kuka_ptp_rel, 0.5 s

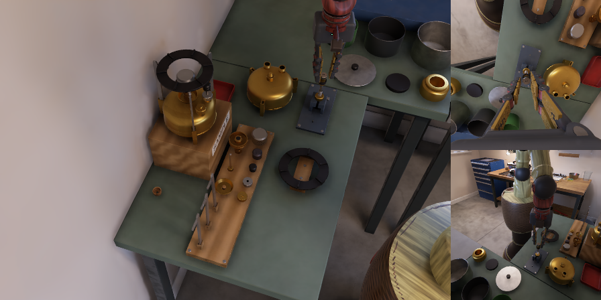R joints 23 19 24 90 0 47 24, 576 -227 157, 0 0 -100, 73 69 0, 24. Torso joints 265. Camera 83 616 1162, 41 -40 -82, -71 -70 -2

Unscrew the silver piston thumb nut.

PTP_REL {A1 -0.07, A2 -0.07, A3 0.20, A4 -0.28, A5 -0.11, A6 0.31, A7 59.67}
